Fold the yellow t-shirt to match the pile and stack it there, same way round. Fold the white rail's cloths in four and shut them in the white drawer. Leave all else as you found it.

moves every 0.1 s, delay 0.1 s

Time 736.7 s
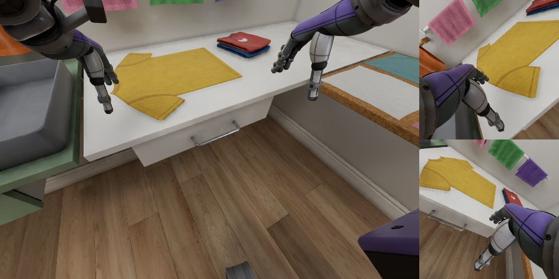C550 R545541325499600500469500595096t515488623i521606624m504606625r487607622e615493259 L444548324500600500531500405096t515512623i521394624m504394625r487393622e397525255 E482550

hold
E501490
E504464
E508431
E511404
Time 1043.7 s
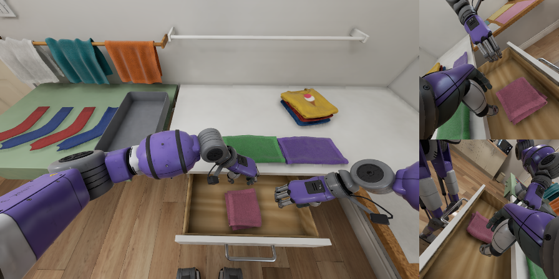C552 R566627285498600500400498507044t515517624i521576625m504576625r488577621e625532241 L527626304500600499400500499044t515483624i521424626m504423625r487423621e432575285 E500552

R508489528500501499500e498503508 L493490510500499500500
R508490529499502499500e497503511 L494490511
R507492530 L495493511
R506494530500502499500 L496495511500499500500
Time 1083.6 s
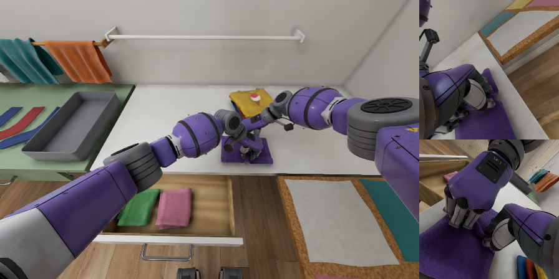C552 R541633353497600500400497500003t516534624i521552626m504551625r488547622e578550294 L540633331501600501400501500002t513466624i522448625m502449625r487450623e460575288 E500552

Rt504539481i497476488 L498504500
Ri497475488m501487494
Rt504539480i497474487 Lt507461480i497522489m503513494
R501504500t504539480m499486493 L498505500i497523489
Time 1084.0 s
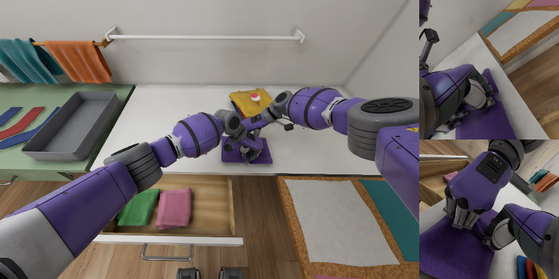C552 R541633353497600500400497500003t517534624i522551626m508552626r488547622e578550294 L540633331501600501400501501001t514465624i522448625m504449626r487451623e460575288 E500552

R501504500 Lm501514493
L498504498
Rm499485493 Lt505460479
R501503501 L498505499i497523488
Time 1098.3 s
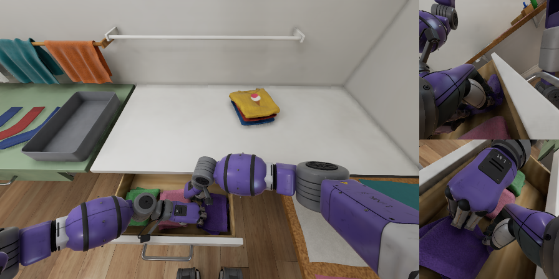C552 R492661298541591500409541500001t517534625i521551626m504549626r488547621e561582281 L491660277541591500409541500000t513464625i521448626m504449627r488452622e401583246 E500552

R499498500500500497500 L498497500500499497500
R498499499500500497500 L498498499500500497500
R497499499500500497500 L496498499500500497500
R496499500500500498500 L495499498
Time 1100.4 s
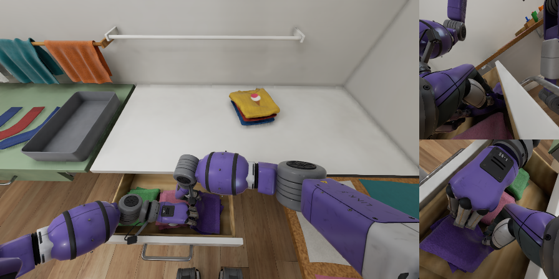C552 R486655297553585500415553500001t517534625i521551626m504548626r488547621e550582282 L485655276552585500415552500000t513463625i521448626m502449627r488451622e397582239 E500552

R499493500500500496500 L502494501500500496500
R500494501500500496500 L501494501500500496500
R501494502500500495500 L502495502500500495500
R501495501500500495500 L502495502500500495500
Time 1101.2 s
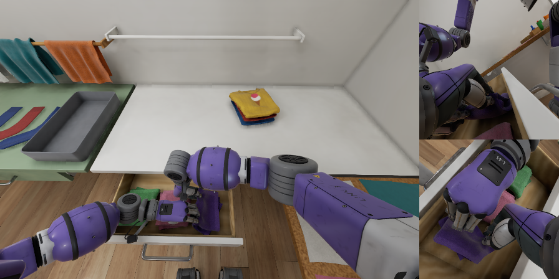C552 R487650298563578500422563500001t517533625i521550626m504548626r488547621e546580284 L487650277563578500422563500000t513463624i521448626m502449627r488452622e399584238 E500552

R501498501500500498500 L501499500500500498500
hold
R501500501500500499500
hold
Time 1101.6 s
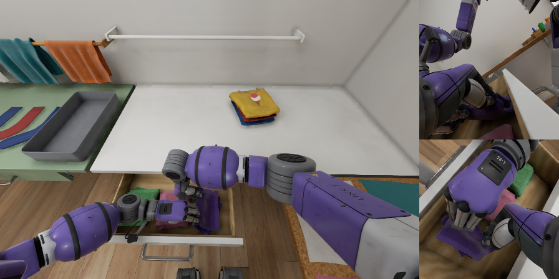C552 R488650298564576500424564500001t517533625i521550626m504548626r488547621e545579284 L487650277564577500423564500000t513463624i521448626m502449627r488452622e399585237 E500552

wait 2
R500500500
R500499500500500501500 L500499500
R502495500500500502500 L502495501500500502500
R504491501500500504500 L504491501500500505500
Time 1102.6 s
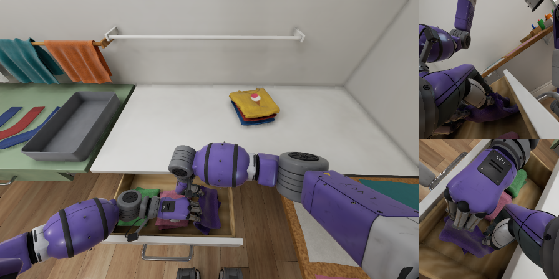C552 R490644298556583500417556500001t517534625i521550626m504548626r488547621e555578285 L490644278556583500417556499000t513463625i521448626m502449627r488452622e395580241 E500552

R510487501499500508500e525502495 L510486501500501508500
R512486501499500508500e526505491 L512486501500500509500
R514486501500500509500 L513487501500500510500e497480533
R515486501501500509500 L515486501500500510500
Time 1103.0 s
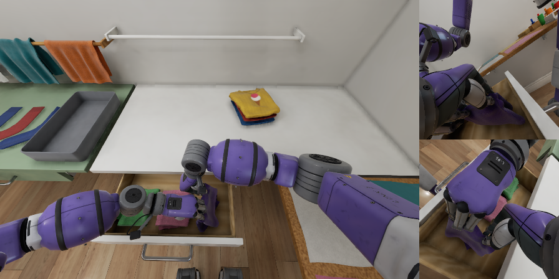C552 R494639298546589500411546500001t517534625i521551626m504549626r488547621e566579282 L494639278546589500411546500000t513464625i521448626m502449627r488452622e393573251 E500552

R516488501500500509500 L516487500499500509500
R517489500499500509500 L518488499499500508500e509489530
R520488501500500509500 L520488500499500509500e512503517
R523488501500500509500m501486492 L523488500499500510500e517514510
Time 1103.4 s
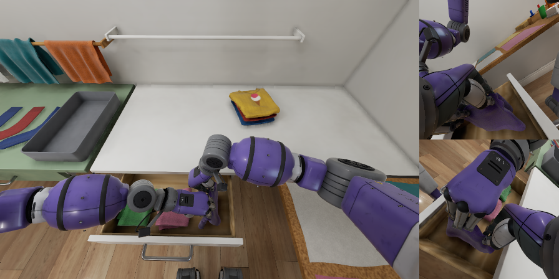C552 R500634299534594500406534500001t517534625i521551626m504549626r488547621e579577278 L501634278534594500406534501000t513464625i521448626m502450627r488452622e397569264 E500552

R525489501500500510500 L524490501500499510500e521517509
R526491501500500510500 L525491502501499510500
R526493500500500508500 L525492502500499508500
R526494500500500506500 L525494501500499507500
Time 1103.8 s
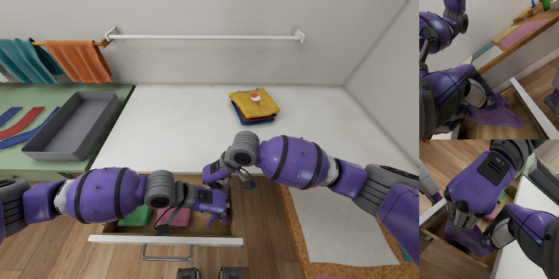C552 R510630299520598500402520500001t517535625i521551626m504549627r488547621e594573271 L510630278520598500402520500000t513464625i521449626m502450627r488452622e407575268 E500552

R525495501500500505500 L524495500500500505500t507459478
R525496500499500504500 L524495500500500504500
R524497500499500503500 L523496500500500504500
R523497500500500503500 L523497500500500503500
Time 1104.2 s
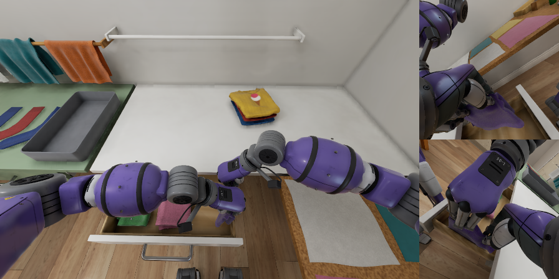C552 R522628299512599500401512500001t517535625i521552626m504549627r488547621e603569264 L522628278512599500401512500000t513464625i521449626m502450627r488452622e418580273 E500552

R523498500500500503500 L523498500500500503500
R522499500500500503500 L522499500500500503500
R521499501 L521499500
R519499500500500499500 L519499500500500499500
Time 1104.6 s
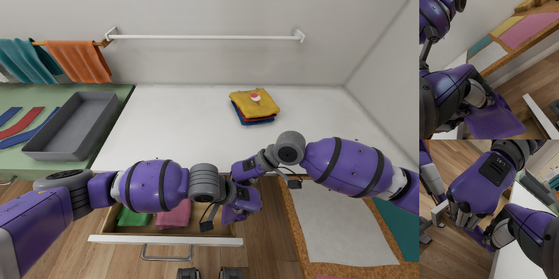C552 R530627299508600500400508500001t517535625i521552626m504549627r488547621e609564258 L530627278509600500400509500000t513464625i521449626m502450627r488453622e429582277 E500552

R518501500499500497500 L517500500501500497500
R517501500500500496500 L516501500501500496500
R515501500500500496500 L514502500500499496500
R514502500500500496500 L514501500500500496500
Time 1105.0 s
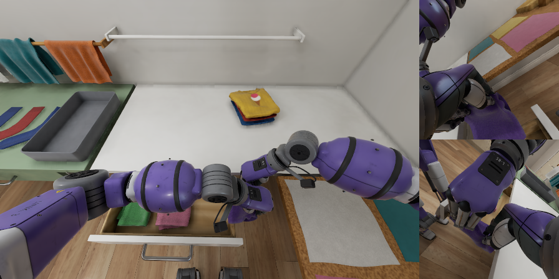C552 R538627299513599500401513500001t517535625i521552626m504549627r488547621e612561256 L537627278513599500401513500000t513464625i521449626m502450627r488453622e434585276 E500552

R512502500500500496500 L512502500500500496500
R510502500500500497500 L511502500500500497500
R506501500 L506501500500500498500
hold
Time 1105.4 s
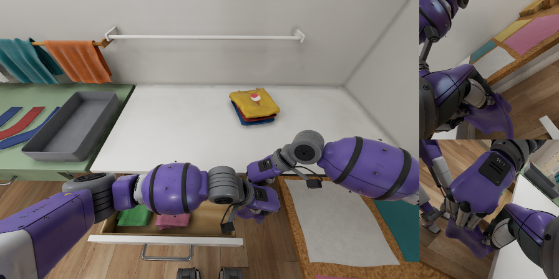C552 R543628299517599500401517500001t517535625i521551626m504549627r488547621e613560255 L543628278518598500402518500000t513464625i521449626m502450627r488453622e436586276 E500552

hold
hold
hold
hold
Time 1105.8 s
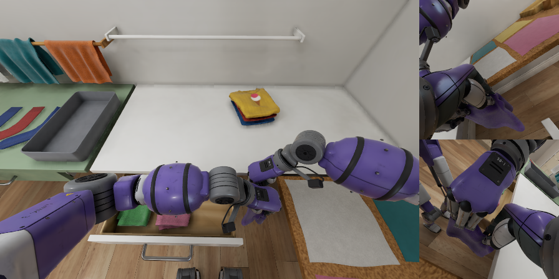C552 R543628299517599500401517500001t517535625i521551626m504549627r488547621e613560255 L543628278518598500402518500000t513464625i521449626m502450627r488453622e436586276 E500552

hold
hold
hold
hold
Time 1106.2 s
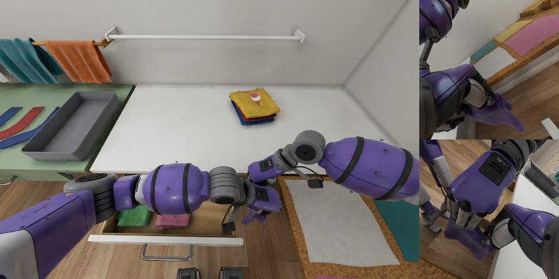C552 R543628299517599500401517500001t517535625i521551626m504549627r488547621e613560255 L543628278518598500402518500000t513464625i521449626m502450627r488453622e436586276 E500552

hold
hold
hold
hold
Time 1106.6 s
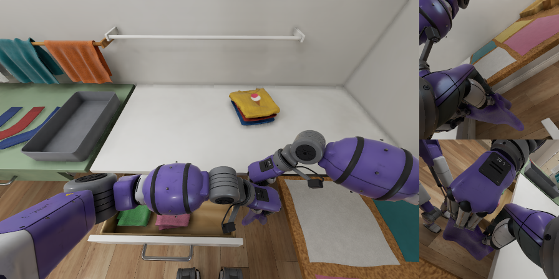C552 R543628299517599500401517500001t517535625i521551626m504549627r488547621e613560255 L543628278518598500402518500000t513464625i521449626m502450627r488453622e436586276 E500552

hold
hold
hold
hold
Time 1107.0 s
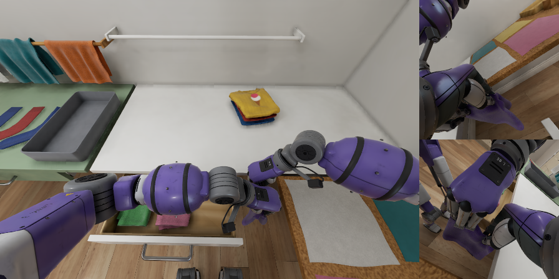C552 R543628299517599500401517500001t517535625i521551626m504549627r488547621e613560255 L543628278518598500402518500000t513464625i521449626m502450627r488453622e436586276 E500552

hold
hold
hold
hold
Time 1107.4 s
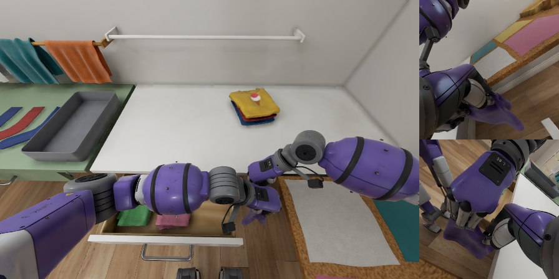C552 R543628299517599500401517500001t517535625i521551626m504549627r488547621e613560255 L543628278518598500402518500000t513464625i521449626m502450627r488453622e436586276 E500552

hold
hold
hold
hold
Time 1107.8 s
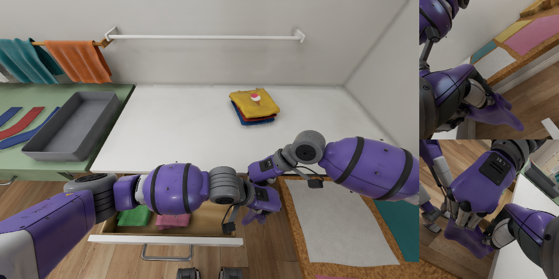C552 R543628299517599500401517500001t517535625i521551626m504549627r488547621e613560255 L543628278518598500402518500000t513464625i521449626m502450627r488453622e436586276 E500552

hold
hold
hold
hold
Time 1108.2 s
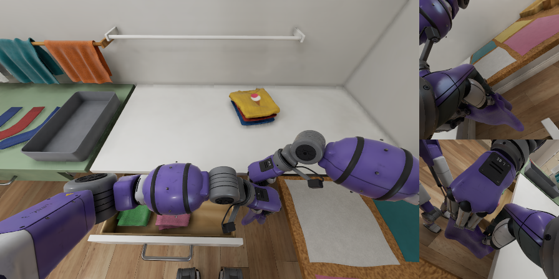C552 R543628299517599500401517500001t517535625i521551626m504549627r488547621e613560255 L543628278518598500402518500000t513464625i521449626m502450627r488453622e436586276 E500552

hold
hold
hold
R500501500500500497500 L500501500500500497500
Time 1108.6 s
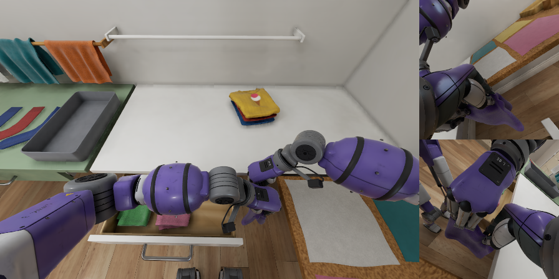C552 R543628299517599500401517500001t517535625i521551626m504549627r488547621e613560255 L543628278518598500402518500000t513464625i521449626m502450627r488453622e436586276 E500552

R499502501500500495500e497500507 L499503500500500494500
R498503501500500494500 L498504500500500492500
R499504501500500493500 L498505500500500490500
R498506500500500491500 L498507500500500489500
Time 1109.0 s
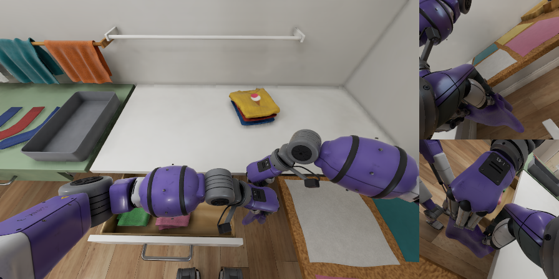C552 R543629299524597500403524500001t517535625i521551626m504549627r488547621e611561258 L543629278527596500404527500000t513464625i521448626m502450627r488452622e432587273 E500552

R498507500500500490500 L498508500500500488500
R497508500500500490500 L497509500500500487500
R497509501500500489500 L497509499500500486500
R497509501500500489500 L497509499500500485500
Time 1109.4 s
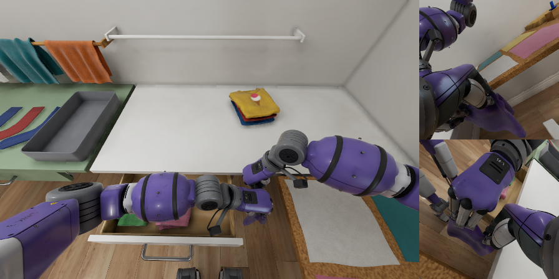C552 R542633299540592500408540500001t517534625i521551626m504549626r488547621e606565263 L542633278546589500411546500000t513463625i521448626m502450627r488452622e427587271 E500552

R496510500500500489500 L496511500500500485500
R495511501500500490500 L493512502500499487500
R492512500500499491500 L491512502500499487500
R490510499500499492500 L490511500499500488500
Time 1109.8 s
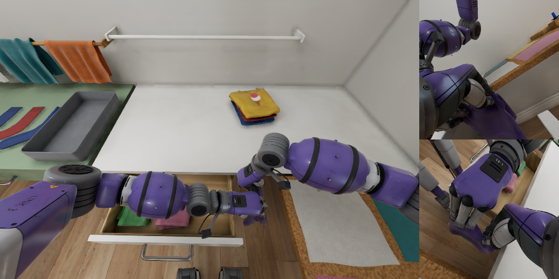C552 R541636299552586500414552500001t517534625i521551626m504549626r488547621e599569268 L540637279561579501421561500000t513463624i521448626m502450627r488452622e428577282 E500552

R490510499500500492500 L489510499499501489500
R490509500500500493500 L490509499500501491500
R491508500500500495500 L492508499500500493500
R495504500501500497500t504542478 L495505499500500495500
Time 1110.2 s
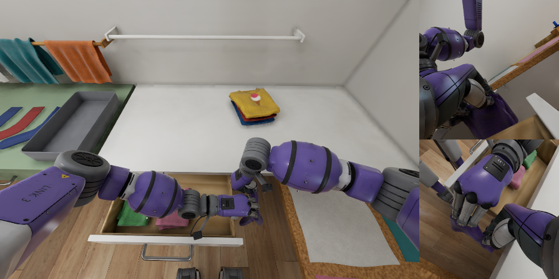C552 R537640299561580500420561499001t517534625i521551626m504548626r488547621e592573272 L537640279572569500431572500000t513463624i521448626m502449627r488452622e430577283 E500552

hold
hold
R500500500
hold
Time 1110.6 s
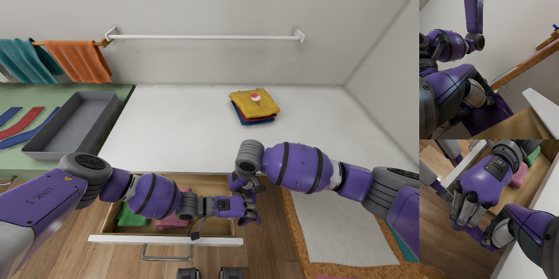C552 R536641299562579501421562500001t517534625i521551626m504548626r488547621e592574272 L536641279574567500433574500000t513463624i521448626m502449627r488452622e431577282 E500552

hold
hold
hold
R499500500 L499500500
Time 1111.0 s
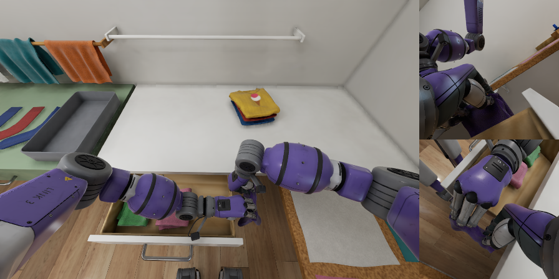C552 R536641299562579501421562500001t517534625i521551626m504548626r488547621e592574272 L536641279574567500433574500000t513463624i521448626m502449627r488452622e431577282 E500552

R496501500 L496501500
R495502500 L494501500
R494502500499500500500 L494502500
R494502500 L495502500
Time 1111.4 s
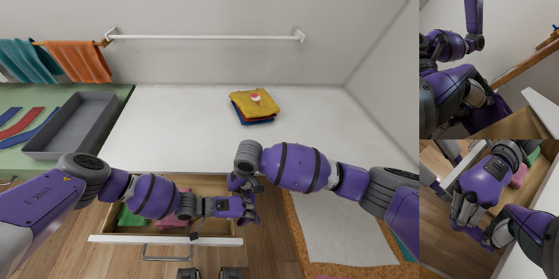C552 R534642299562579500421562500001t517534625i521551626m504548626r488547621e590574272 L534642279574567500433574500000t513463624i521448626m502449627r488452622e429577282 E500552

R495501500 L495502500
R495501500 L494501500
R494501500 L494501499
R494502500 L495501499
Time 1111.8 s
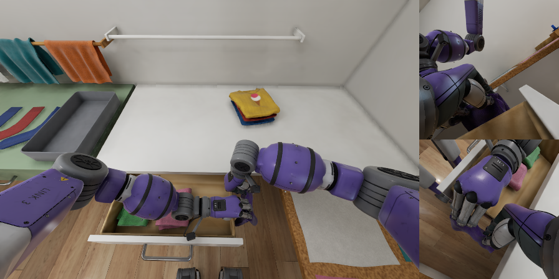C552 R532642299562579500421562500001t517534625i521551626m504548626r488547621e588575273 L532642279574567500433574500000t513463624i521448626m502449627r488452622e428577282 E500552

R494501500e495499504 L494501500
R494501500 L494501500
R494500500 L494500500
R495501500 L494501500
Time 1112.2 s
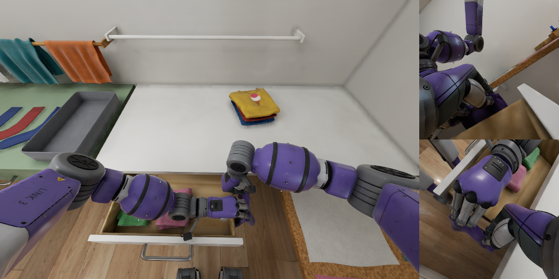C552 R529643299562579500421562500001t517534625i521551626m504548626r488547621e586576274 L529643278574567500433574500000t513463624i521448626m502449627r488452622e427576282 E500552

R494500500 L494500500
R494500500 L494500500
R494500500 L494500500
R494500500 L494500500
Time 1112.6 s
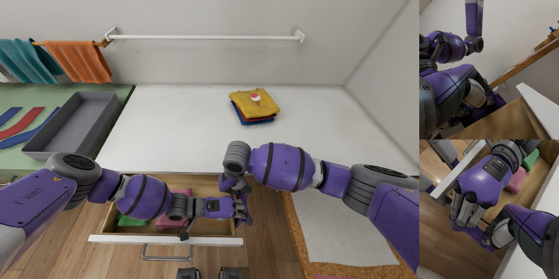C552 R527643299562579500421562500001t517534625i521551626m504548626r488547621e584576275 L527643279574567500433574500000t513463624i521448626m502449627r488452622e425576281 E500552

R494500500 L494500500
R494500500 L494500500
R494500500 L494500500
R494500500 L494499500
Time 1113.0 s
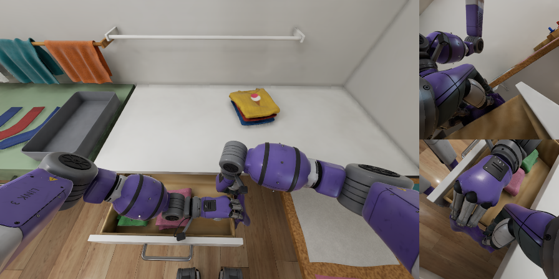C552 R525643299562579500421562500001t517534625i521551626m504548626r488547621e582577276 L524643279574567500433574500000t513463624i521448626m502449627r488452622e423575281 E500552

R494500500 L494500500
R495500500 L494500500
R495500500 L494500500
R494500500 L494500500e493501496
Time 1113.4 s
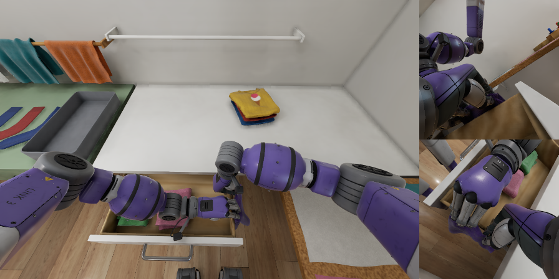C552 R522643299562579500421562500001t517534625i521551626m504548626r488547621e580578277 L522643279574567500433574500000t513463624i521448626m502449627r488452622e421574281 E500552

R494500500 L494500500e493501495
R494500500 L494500500
R494499501 L493500500
R494500500 L493501500
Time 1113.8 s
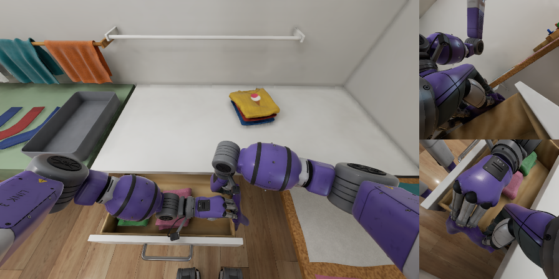C552 R520643299562579500421562500001t517534625i521551626m504548626r488547621e578578277 L520642279575567500433575500000t513463624i521448626m502449627r488452622e419574280 E500552

R494500500 L493501500
R494500500 L493502500
R494500500 L493501500
R494500500 L493501500
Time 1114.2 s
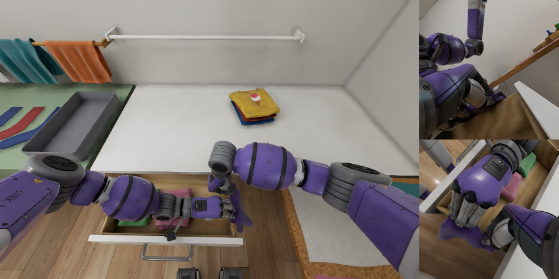C552 R517643299562579500421562500001t517534625i521551626m504548626r488547621e576579278 L517643279575567500433575500000t513463624i521448626m502449627r488452622e418574279 E500552

R494500500 L493501500
R495500500 L494501500
R497500500
hold
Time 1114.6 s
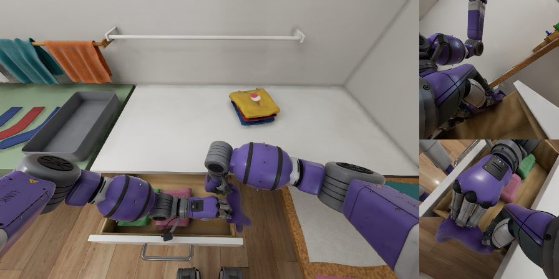C552 R515643299562579500421562500001t517534625i521551626m504548626r488547621e574579279 L515643278574567500433574500000t513463624i521448626m502449627r488452622e416573279 E500552

hold
hold
hold
hold
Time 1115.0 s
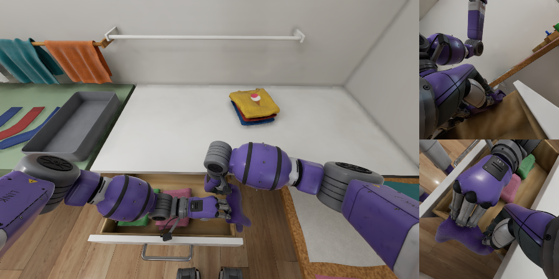C552 R515643299562579500421562500001t517534625i521551626m504548626r488547621e574579279 L515643279574567500433574500000t513463624i521448626m502449627r488452622e416573279 E500552

hold
hold
hold
hold
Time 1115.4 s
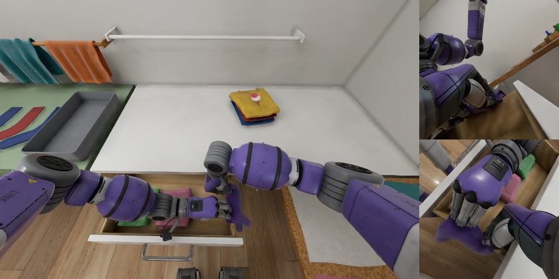C552 R515643299562579500421562500001t517534625i521551626m504548626r488547621e574579278 L515643279574567500433574500000t513463624i521448626m502449627r488452622e416573279 E500552

R498501500 L497501500500500501500
R495502500 L495502500
R493503500 L493503500500500501500e494501495
R492503500 L493503500500500502500e492501494
